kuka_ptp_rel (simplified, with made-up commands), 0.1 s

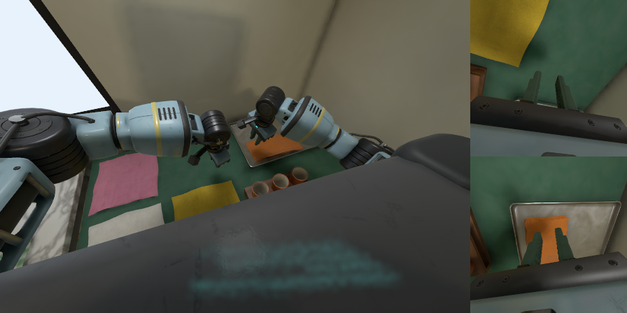R joints 59 37 -47 98 52 -95 -65, 512 -228 116, 19 5 -98, 93 30 19, 24. L joints 101 1 -107 85 -103 75 15, 455 -45 115, 20 5 -98, 94 28 20, 26. Torso joints 494. Base. Camera 113 -18 608, 56 -17 -81, -29 -96 0

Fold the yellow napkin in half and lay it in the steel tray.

R: PTP_REL {A1 0.03, A2 -0.06, A3 -0.01, A4 -0.19, A5 0.01, A6 0.05, A7 -0.10}
L: PTP_REL {A1 -0.06, A2 -0.08, A3 0.00, A4 -0.27, A5 0.06, A6 -0.03, A7 -0.20}
SET_base({forward -1.8, left 3.0, turn_left 0.39})
